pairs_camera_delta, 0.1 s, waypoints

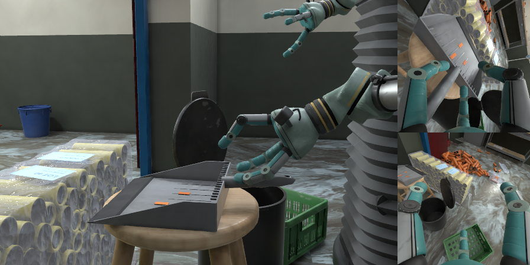R 261 -324 1266, -89 45 -12, -9 8 99, 142, tips 0 -82 147, 71 41 147, -71 41 147. L 70 53 721, -84 48 23, -51 -86 -8, 63, tips 0 40 147, 34 -20 146, -34 -20 146. Camera 722, 0 -98 -19

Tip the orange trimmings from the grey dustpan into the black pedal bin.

R: position x=+0 y=+0 z=+0 rotation rx=+0.1 ry=+0.0 rz=+0.1 | L: position x=-4 y=+19 z=+5 rotation rx=+0.0 ry=+0.0 rz=+0.0 thumb thumb_x=+0 thumb_y=+0 thumb_z=+0 index index_x=+0 index_y=+0 index_z=+0 middle middle_x=+0 middle_y=+0 middle_z=+0
